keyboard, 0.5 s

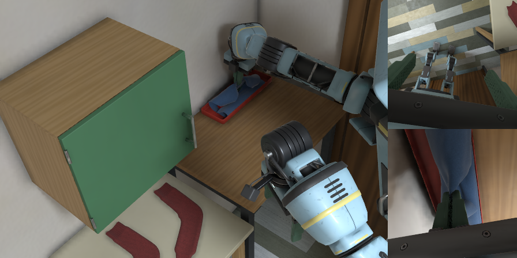R 70 1172 1477, -8 99 8, 75 11 -65, 3. L 114 853 619, 1 100 0, -34 0 94, 110. Base. Camera 1266, -6 69 72, 100 8 0

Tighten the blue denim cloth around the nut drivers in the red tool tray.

R> d26 f25 s8 k2 l3 x3
